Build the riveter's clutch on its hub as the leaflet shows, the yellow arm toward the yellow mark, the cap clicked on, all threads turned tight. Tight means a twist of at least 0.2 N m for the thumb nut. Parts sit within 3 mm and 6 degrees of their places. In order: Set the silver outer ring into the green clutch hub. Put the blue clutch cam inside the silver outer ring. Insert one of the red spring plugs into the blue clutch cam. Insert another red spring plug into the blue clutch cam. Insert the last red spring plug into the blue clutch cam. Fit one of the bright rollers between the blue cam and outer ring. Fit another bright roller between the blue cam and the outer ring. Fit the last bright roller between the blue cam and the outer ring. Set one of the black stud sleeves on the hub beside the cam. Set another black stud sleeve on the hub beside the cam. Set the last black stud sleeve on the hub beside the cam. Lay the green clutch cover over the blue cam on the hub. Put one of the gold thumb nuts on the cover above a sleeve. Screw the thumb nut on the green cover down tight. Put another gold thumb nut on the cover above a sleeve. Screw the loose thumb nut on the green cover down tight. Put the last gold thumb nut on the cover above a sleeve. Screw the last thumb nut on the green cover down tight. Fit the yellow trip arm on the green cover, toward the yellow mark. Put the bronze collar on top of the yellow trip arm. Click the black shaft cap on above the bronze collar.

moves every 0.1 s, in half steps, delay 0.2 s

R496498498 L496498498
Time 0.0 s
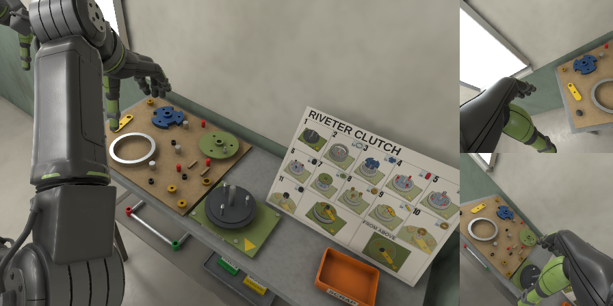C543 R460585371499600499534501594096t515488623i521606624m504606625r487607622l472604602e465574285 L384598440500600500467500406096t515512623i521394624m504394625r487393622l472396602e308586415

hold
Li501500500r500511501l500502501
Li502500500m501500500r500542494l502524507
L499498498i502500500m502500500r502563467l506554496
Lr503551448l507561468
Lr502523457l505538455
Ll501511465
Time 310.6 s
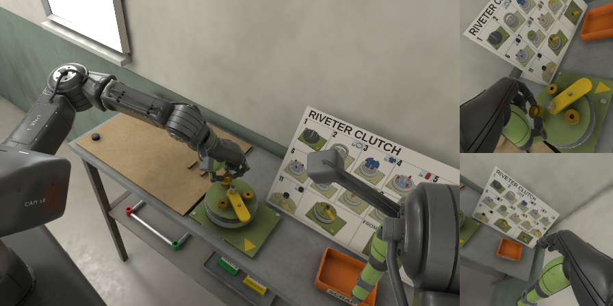C543 R553585300499600499567501575096t515488623i521606624m504606625r487607622l472604602e525574218 L510647382499600500406499467011t517472607i518436608m506455563r490458557l478459552e417600408

L501504496
hold
hold
hold
L498500498502500498500
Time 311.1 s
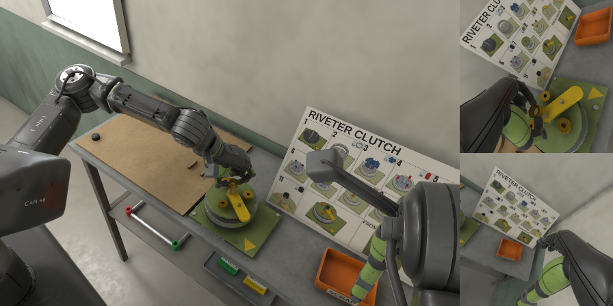C543 R553585301499600499567501575096t515488623i521606624m504606625r487607622l472604602e525574218 L511647381499600499405499468011t517472607i518436608m506455563r490458556l478458551e419600407

L498500498504500497500
L496502499504500497500
L498506498
L498508500
L498508498
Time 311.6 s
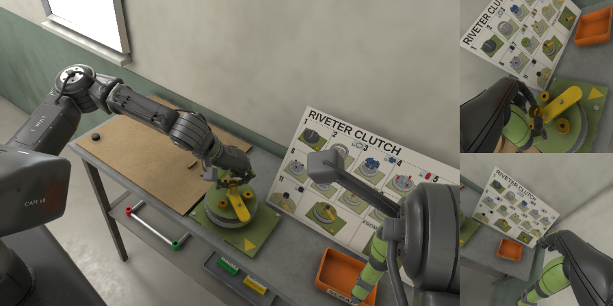C543 R553585300499600499567501575096t515488623i521606624m504606625r487607622l472604602e525574218 L511648380501600501405502468011t517472607i518436608m506455563r490458556l478458551e419601407

L496508499
L496508501
L498510500
L498508498
L496506499
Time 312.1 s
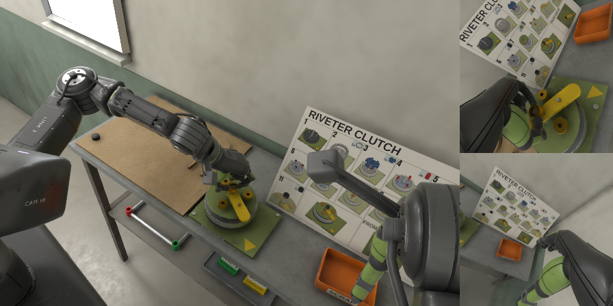C543 R553585300499600499567501575096t515488623i521606624m504606625r487607622l472604602e525574218 L511652380501600501405501468011t517472607i518436608m506455563r490458556l478458551e420602408

L496508501
L498510500
L498508498
L498504498
hold
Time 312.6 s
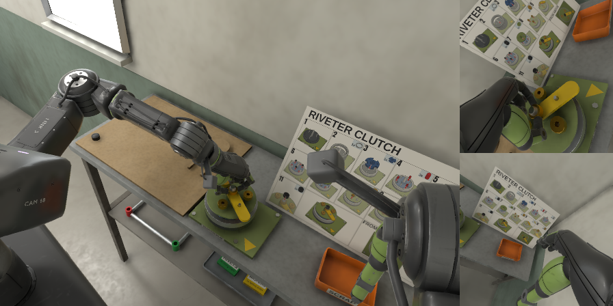C543 R553585300499600499567501575096t515488623i521606624m504606625r487607622l472604602e525574218 L511654380501600501405501467011t517472607i518436608m506455563r490458556l478458551e420604408

hold
L496498501
hold
Lt501496498i501506497
Lt499500500i500501500
Lt500502500i500498500
Lt499505501i499496500
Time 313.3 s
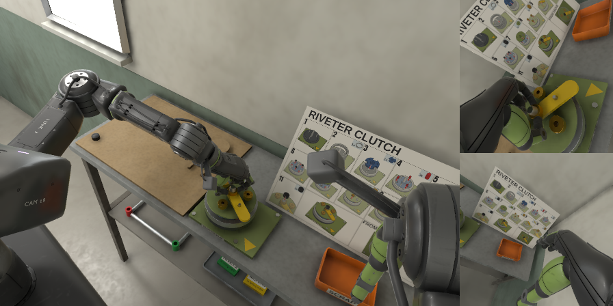C543 R553585300499600499567501575096t515488623i521606624m504606625r487607622l472604602e525574218 L511655380501600501405501468011t517472607i518436608m506455563r490458556l478458551e420604408

Lt499507501i499492499m500501503r500501502l500501501
Lt500507500i499493499m500500506r500503503l501502505
L498490498t500503499m500500506r500502506l500502503
L498474498t501500499i500499500m500500506r500501504l501502505
L485466507i500501500m500501505r500500503l500501504
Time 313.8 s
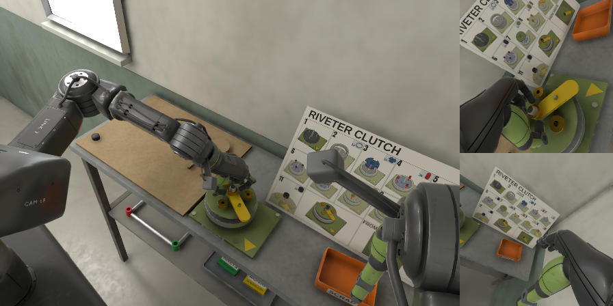C543 R553585300499600499567501575096t515488623i521606624m504606625r487607622l472604602e525574218 L511655380501600501405501468023t516480607i517427608m506456567r490460559l478459554e420604408

L460474523m500501504r500500502l501501504e457484507
L432488539r500500502
L414502547m500500501r500500502
L409510552r500500502l500500501
L409514552r500500502
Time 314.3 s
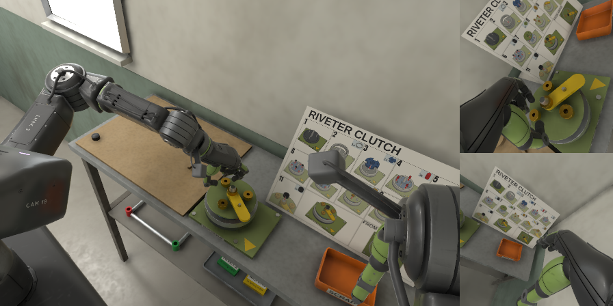C543 R553585300499600499567501575096t515488623i521606624m504606625r487607622l472604602e525574218 L501649386501600502405502468022t517479606i517428608m506457574r490460564l479461559e404603411

L408514550500502502500e396522499
L408514550e392518490
L409512552
L407514552
L407514552498500500500
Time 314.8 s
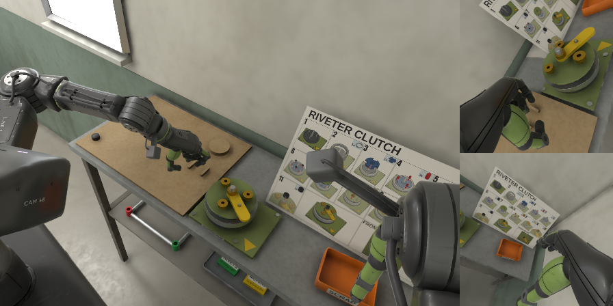C543 R553585301499600499567501575096t515488623i521606624m504606625r487607622l472604602e525574218 L476654400501600502405502468022t517479606i517428608m506457574r490460566l479461560e375610410

L409514552
L411512551
L411514551
L409514554
L409514554
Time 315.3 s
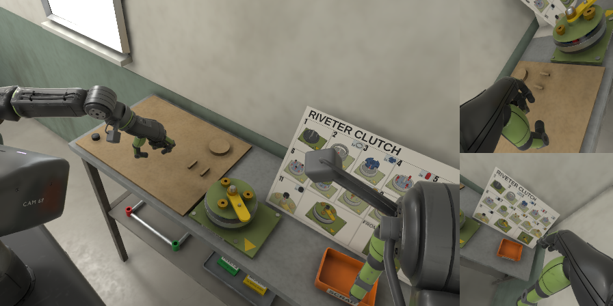C543 R553584301499600499567501575096t515488623i521606624m504606625r487607622l472604602e525574218 L450658415501600501405502468022t517479606i517428608m506457574r490460566l479461560e350618399

L409514552
L409514552
L411514551498500502500
L411514551
Re500500498 L411514553e478514472
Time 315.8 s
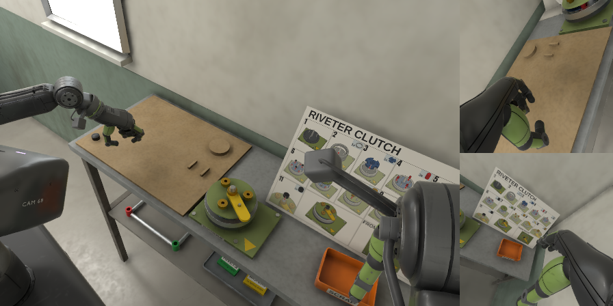C543 R552584300499600499567501575096t515488623i521606624m504606625r487607622l472604602e525574218 L424662429501600501405501468022t517479606i517428608m506457574r490460566l479461560e335622386

L409514554500502502500
L420512547
L434510536
L456506525
L477502515
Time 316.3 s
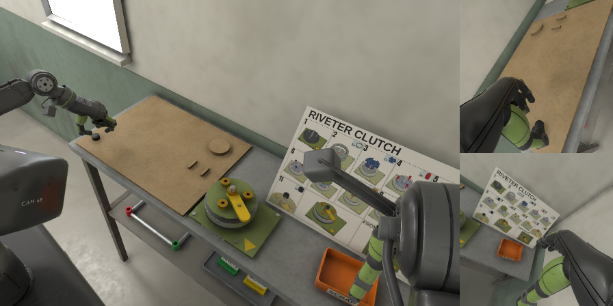C543 R552584301499600499567501575096t515488623i521606624m504606625r487607622l472604602e525574218 L399666443501600500405501469022t517479606i517428608m506457574r490460566l479461560e331625380

L491500506
hold
hold
hold
hold
L504498501
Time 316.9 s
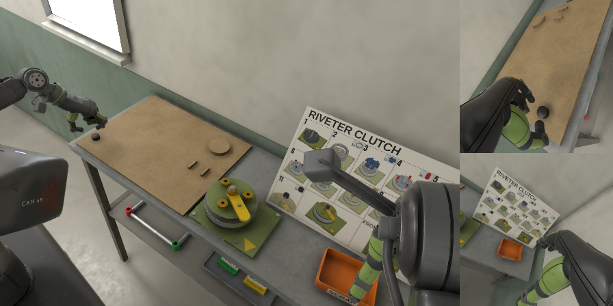C543 R552584301499600499567501575096t515488623i521606624m504606625r487607622l472604602e525574218 L395667445501600500405501469022t517479606i517428608m506457574r490460566l479461560e331625379

hold
L504500499
hold
hold
hold
L502504502
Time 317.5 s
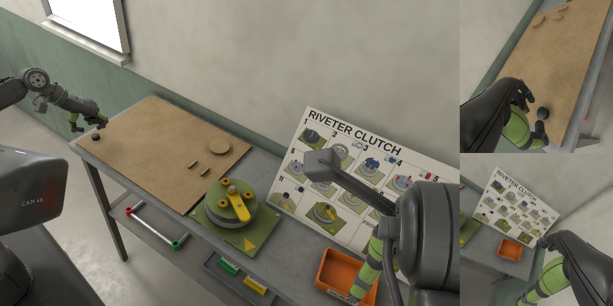C543 R552584301499600499567501575096t515488623i521606624m504606625r487607622l472604602e525574218 L396667445500600500405500469022t517479606i517428608m506457574r490460566l479461560e331625380

L505514505
L508526507500498502500
L508534507
L505532505
L502528502
L500518500
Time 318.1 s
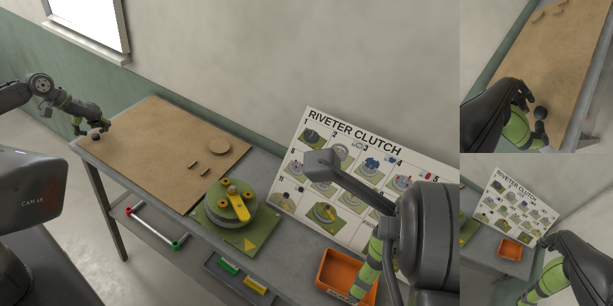C543 R552584301499600499567501575096t515488623i521606624m504606625r487607622l472604602e525574218 L397673447500600500405500468022t517479606i517428608m506457574r490460566l479461560e332624381

L502510498
hold
hold
L500500500
Li500499501
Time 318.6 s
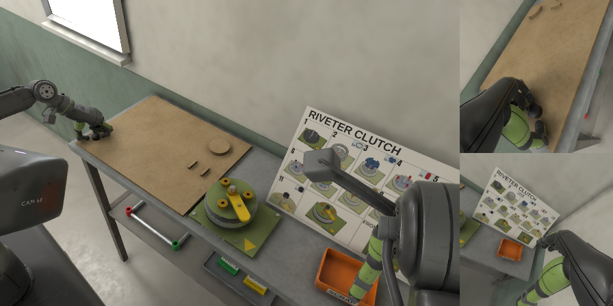C543 R552584300499600499567501575096t515488623i521606624m504606625r487607622l472604602e525574218 L397677447500600500405500468021t517479606i517428607m506457574r490460566l479461560e332624381

Lt500495500i500504501
L502496500
L502494502i500505500
Li501505500
Lt501499500i501505500
Lt501498500i501505500
Lt500501499i500501499
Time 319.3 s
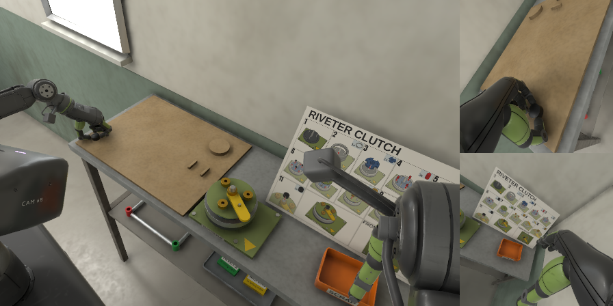C543 R552584301499600499567501575096t515488623i521606624m504606625r487607622l472604602e525574218 L397677447500600500405500468013t517474607i518435608m506457574r490460566l479461560e332624381

Lt499497498i500503498m500500499r500499499l500500499
Lt500493497i501506496m500500497r500500497l501500497
Lt500492498i501507497
L500496500t501492498i502509497m500500497r500500497l501499497
L500482500m500500497r500500497l501499497
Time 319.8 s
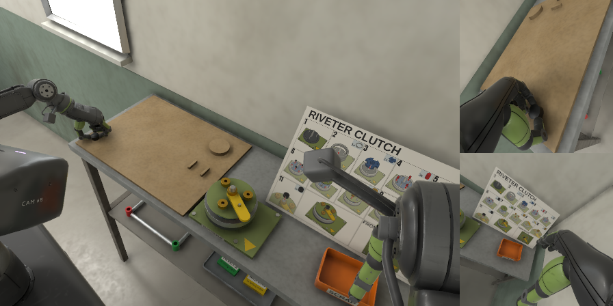C543 R552584301499600499567501575096t515488623i521606624m504606625r487607622l472604602e525574218 L397676447500600500405500468011t517472606i518436607m506457572r490460564l479461558e332624381

L505468497m500500497r500500497
L529466484m500500497r500500497l500500498
L555470468
L573474458m500500497r500499497l500500498
L582478452
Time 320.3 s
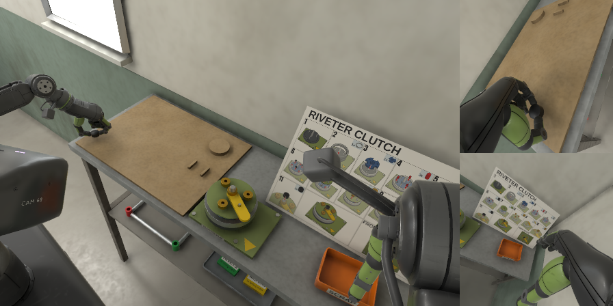C543 R552584301499600499567501575096t515488623i521606624m504606625r487607622l472604602e525574218 L403670444500600500405500468011t517472607i518436608m506456567r490460559l479460554e332624382

L585478449m500500497l500499498
L587478449
L585480449m500499498r499499499l500499499
L585480449498500498500
L585480449
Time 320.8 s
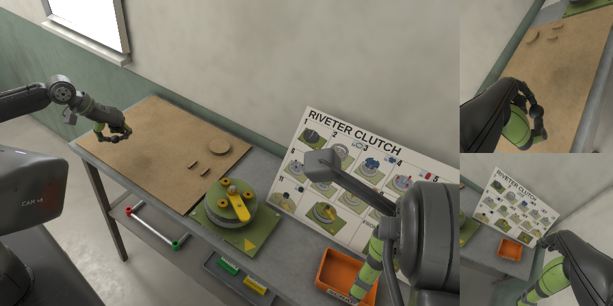C543 R553584300499600499567501575096t515488623i521606624m504606625r487607622l472604602e525574218 L426664430499600501405499468011t517472607i518436608m506456563r490459557l479459551e338622389

L585478449m500499500r500498499l500499500
Re500500502 L584478450e554478544
L584478452e560472543
L586478451e568474543
L585480447e578474541
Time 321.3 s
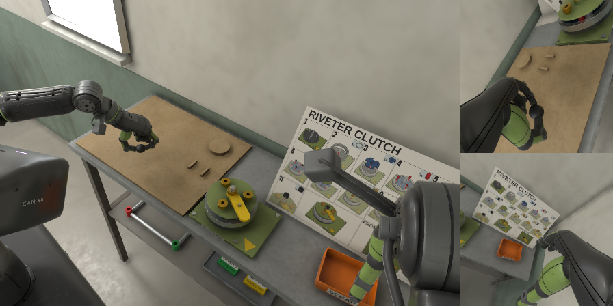C543 R553584301499600499567501575096t515488623i521606624m504606625r487607622l472604602e525574218 L447659418500600500405499468011t517472607i518436608m506455563r490457556l478458551e352617400

L584480450e583470536
L584480450
L584480450
L584478450
L584478450
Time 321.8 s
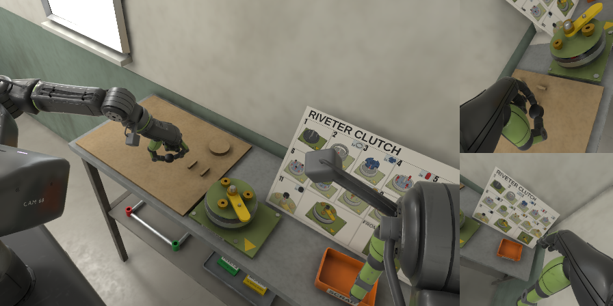C543 R553585301499600499567501575096t515488623i521606624m504606625r487607622l472604602e525574218 L471654404499600499405499468011t517472607i518436608m506455563r490457556l478458551e376609410

L584478450e599468504
L582480450502500500500e599466496
L582478450
L582478450
L578482453
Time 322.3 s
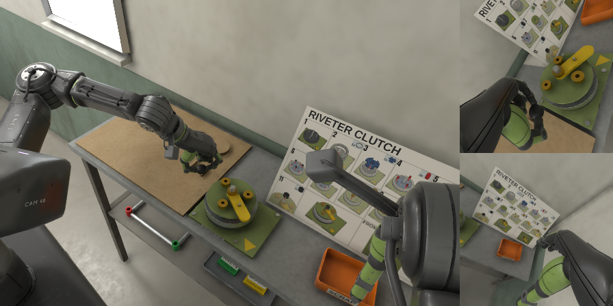C543 R553585301499600499567501575096t515488623i521606624m504606625r487607622l472604602e525574218 L495648390499600500405499468011t517472607i518436608m506455563r490457556l478458551e403601411

L558494463
L536504476
L516508488
L502506498e507496496
hold
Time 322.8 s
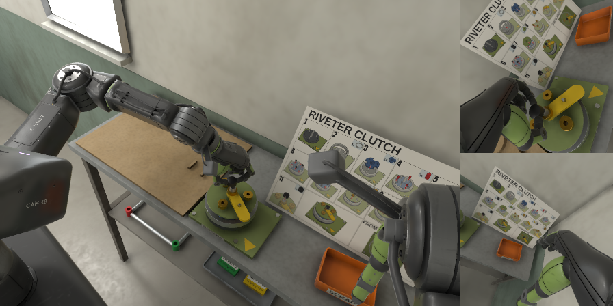C543 R553585300499600499567501575096t515488623i521606624m504606625r487607622l472604602e525574218 L511647381499600500405499468011t517472607i518436608m506455563r490457556l478458551e420600407

hold
hold
hold
hold
hold
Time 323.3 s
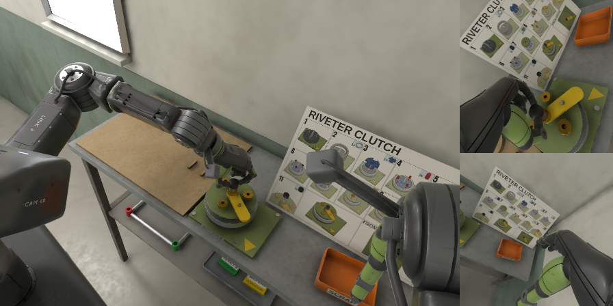C543 R553585300499600499567501575096t515488623i521606624m504606625r487607622l472604602e525574218 L512647381499600500405499468011t517472607i518436608m506455563r490457556l478458551e420599407

L492498500
hold
hold
L498498500
hold
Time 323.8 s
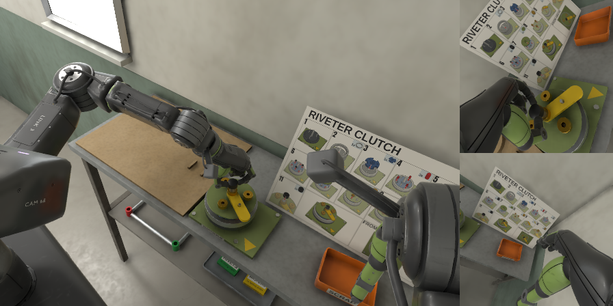C543 R553585300499600499567501575096t515488623i521606624m504606625r487607622l472604602e525574218 L511647381499600500405500468011t517472607i518436608m506455563r490457556l478458551e419599407

hold
L498500500502500500500
L498504500504500497500
L498506498
L498508500
L498508500
L498508498
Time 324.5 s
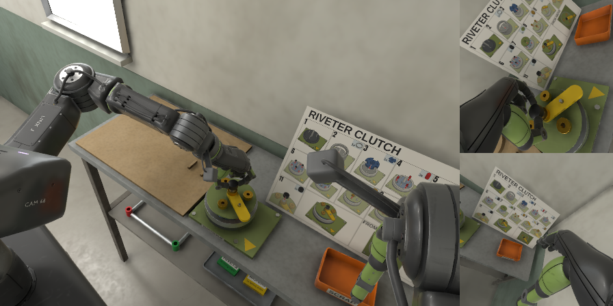C543 R553585300499600499567501575096t515488623i521606624m504606625r487607622l472604602e525574218 L511649381500600502405501468011t517472607i518436608m506455563r490457556l478458551e419600407

L496508499
L496508501
hold
hold
L498502500t502491496i501511495
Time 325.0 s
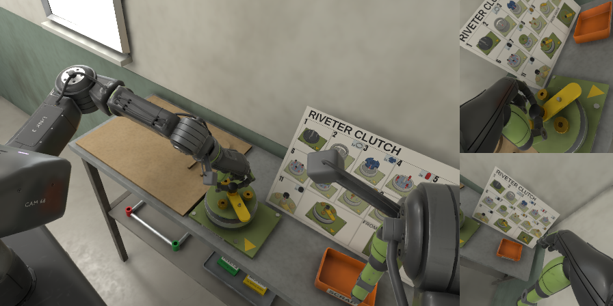C543 R553585300499600499567501575096t515488623i521606624m504606625r487607622l472604602e525574218 L511651381501600502405501468011t517472607i518436608m506455563r490457556l478458551e419601407

L498504500t502486494i502515492
L498506500t502486493i502516492
L498508498t502484493i503517492
L498510500
L496512501
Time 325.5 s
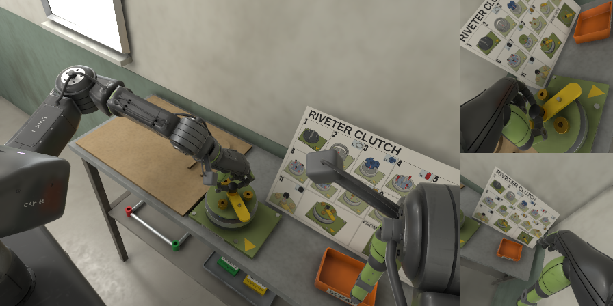C543 R553585300499600499567501575096t515488623i521606624m504606625r487607622l472604602e525574218 L511651381501600502405502468011t518472606i517436608m506455563r490457556l478458551e419601407

L496512501
L498512500
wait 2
L498510500
L498506500
L498502500
L498498500
L498496500
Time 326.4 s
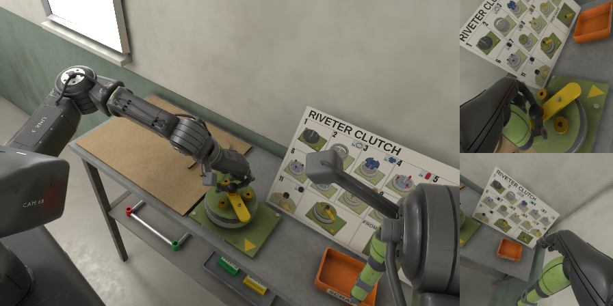C543 R553585300499600499567501575096t515488623i521606624m504606625r487607622l472604602e525574218 L511651381501600502405501468011t518472607i518436608m506455563r490457556l478458551e419601407

L496494501
Lt501488495i502513493
Lt501491495i502511494
Lt501489495i503512493
Lt501487494i503514492
L496498499t501486493i503515491
L498498498
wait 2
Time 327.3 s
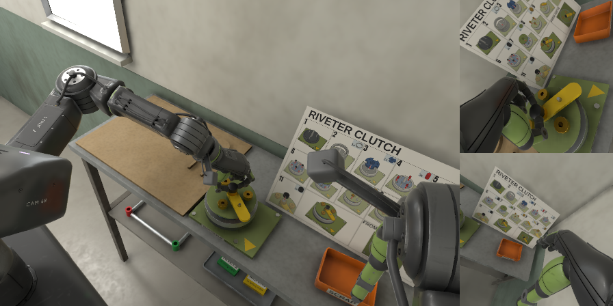C543 R553585301499600499567501575096t515488623i521606624m504606625r487607622l472604602e525574218 L511651381500600502405501468011t518472607i518436609m506455563r490457556l478458551e419601407

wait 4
Lt500486494i502515492
Lt500493497i501508496
L498496498500498500500t500501500i501500500
Lt500503500i500498500
Lt500505500i500496500
L496496501t499510500i498488499m500501503r500502502l500501502
L496494501t498512501i498485500m500502507r500501504l501502503
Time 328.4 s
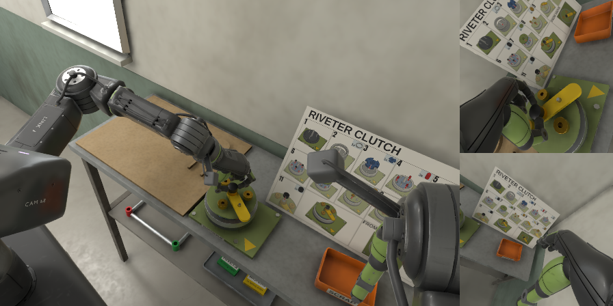C543 R553585300499600499567501575096t515488623i521606624m504606625r487607622l472604602e525574218 L511651380500600502406501467015t518475607i518434609m506455563r490457556l478458551e420601407

L496482501t498508501i498489500m500502507r500502507l501502506
L496466501i499496501m500500507l500501504
L491446504i499500500m500500505r500500504
L481430506r500500502l500500502
L460426513r500500502
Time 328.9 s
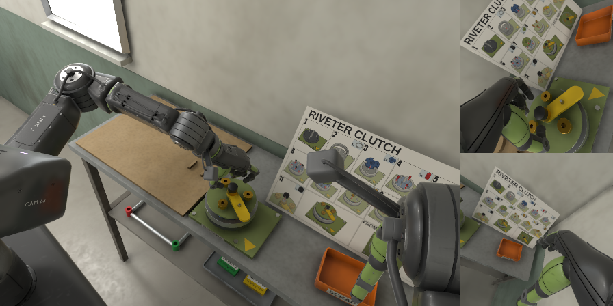C543 R553585300499600499567501575096t515488623i521606624m504606625r487607622l472604602e525574218 L511644381500600502406501467032t516486608i516420609m506457573r490459563l478460557e419598407

L439432519e442472504
L425444524r500500502l501500501e428482507
L421452525r500501501e424490506
L431464521
L446472515l500500501
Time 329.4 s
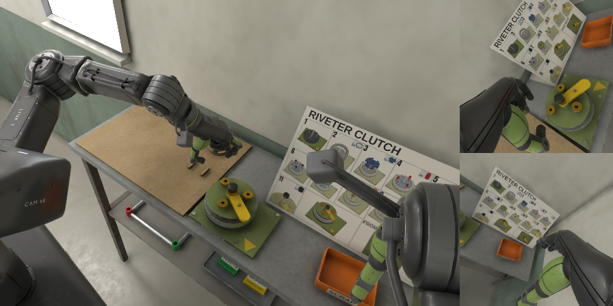C543 R553585301499600499567501575096t515488623i521606624m504606625r487607622l472604602e525574218 L494627386501600502406501467032t516486608i516421609m506457574r490459566l479461559e402593408

L468482511
L483490506
hold
hold
hold
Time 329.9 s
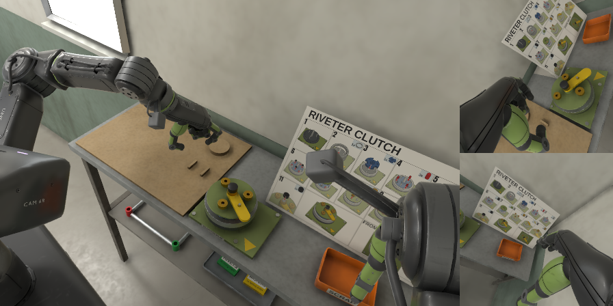C543 R553585300499600499567501575096t515488623i521606624m504606625r487607622l472604602e525574218 L486623388501600502406501467032t516486608i516421609m506457574r490460566l479461560e394593408

hold
hold
hold
hold
hold
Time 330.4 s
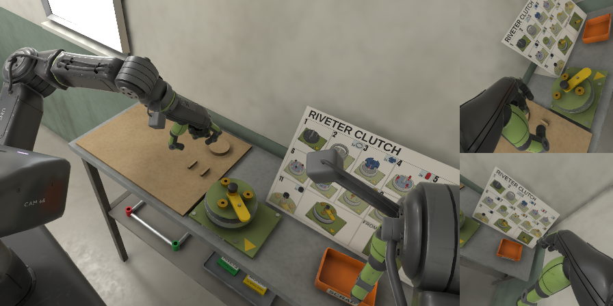C543 R553585300499600499567501575096t515488623i521606624m504606625r487607622l472604602e525574218 L486623388500600502406501467032t516486608i516421609m506457574r490460566l479461560e394593408

hold
hold
hold
hold
hold
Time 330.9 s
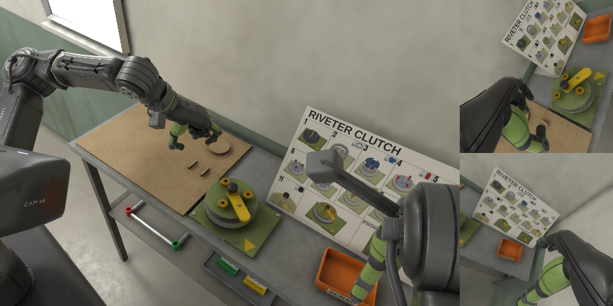C543 R553585300499600499567501575096t515488623i521606624m504606625r487607622l472604602e525574218 L486623388500600502406501467032t516486608i516421609m506457574r490460566l479461560e394593408

done
